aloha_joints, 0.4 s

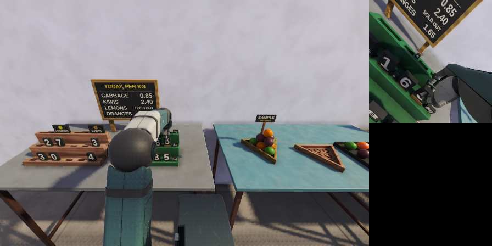R joints 92 23 85 33 -5, 45 -634 145, -6 -2 -100, 3 -100 2, 7, tips 15 34 125, 24 56 125, 6 54 125. Torso joints 491. Base. Head -90 28. Camera -60 82 630, 0 -88 -47, -100 0 0
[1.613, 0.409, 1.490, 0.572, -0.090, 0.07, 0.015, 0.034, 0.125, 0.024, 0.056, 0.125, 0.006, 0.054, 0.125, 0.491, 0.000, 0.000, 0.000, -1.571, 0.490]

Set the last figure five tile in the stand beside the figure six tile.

[1.615, 0.418, 1.514, 0.538, -0.091, 0.00, 0.014, 0.050, 0.119, 0.023, 0.050, 0.123, 0.005, 0.044, 0.120, 0.491, 0.000, 0.000, 0.000, -1.571, 0.490]
